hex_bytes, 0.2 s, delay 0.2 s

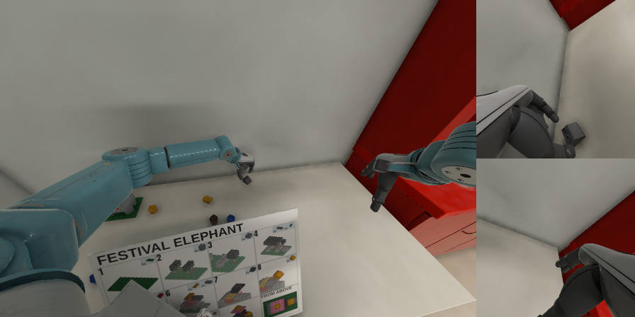R 344 326 263, 0 100 0, 40 0 92, 96, tips 15 -12 123, 21 106 124, 4 106 125. L 35 528 509, 0 100 0, -71 0 -70, 27, tips 16 -17 124, 15 -76 125, 7 -43 74. Base. Camera 586, 0 65 76, 100 0 0

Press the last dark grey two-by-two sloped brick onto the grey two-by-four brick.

8008008008008008000008008008008008008008008008007FC7F7811800800800B7E800800800800800800800800800800800800
